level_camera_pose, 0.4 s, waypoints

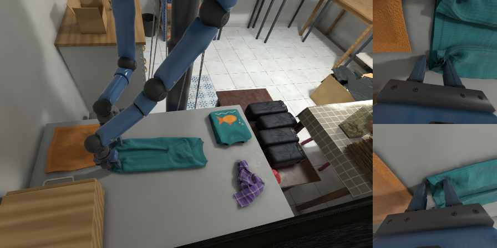R -284 881 486, 14 95 -28, 99 -11 13, 39. L -266 884 362, 12 99 1, 99 -12 11, 40. Base. Camera 900, 8 81 59, 99 -10 0
R429720372514595472599489513039 L434721340512599501599488511040 B500500500

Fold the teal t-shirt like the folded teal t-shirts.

R429721372515595472598488513033 L434722340512599501599488511033
